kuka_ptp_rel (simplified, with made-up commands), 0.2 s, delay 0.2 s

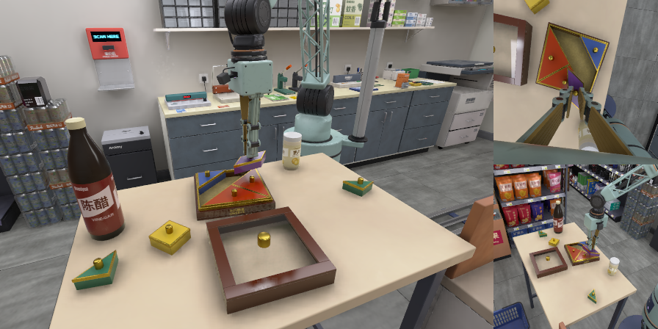R joints 8 17 117 1 46 37, 627 -80 124, 0 1 -100, -72 -69 -1, 14. Torso joints 158. Base. Camera 1291 192 425, -83 -35 -44, -39 92 -1

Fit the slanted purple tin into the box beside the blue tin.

PTP_REL {A1 1.29, A2 0.64, A3 -0.03, A4 -0.73, A5 -0.71, A6 5.22}
GRIP(0.1)
